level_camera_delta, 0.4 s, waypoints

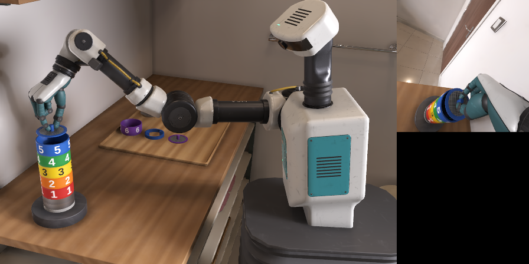R -364 469 1028, -2 100 -1, -68 -2 -73, 1, tips 15 35 124, 16 57 125, 7 45 63, -10 43 56, -22 42 51. Base. Camera 1543, 2 42 91, 100 -4 0

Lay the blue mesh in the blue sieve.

R500524500500500500499t502514495i502487495r500500500l500500500 B500500500
